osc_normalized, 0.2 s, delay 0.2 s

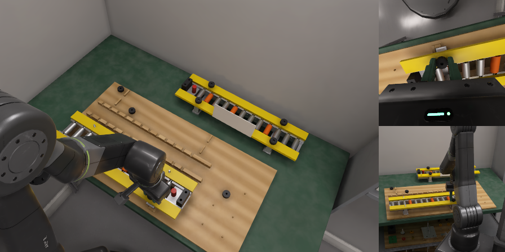R 258 -282 87, 0 0 -100, 83 55 0, 25. Base. Camera -32 -258 905, 51 -21 -84, -28 -96 6

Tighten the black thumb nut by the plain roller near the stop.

[-0.004, 0.004, 0.000, 0.000, 0.001, -0.553, 0.99, 0.000, 0.000, 0.000]
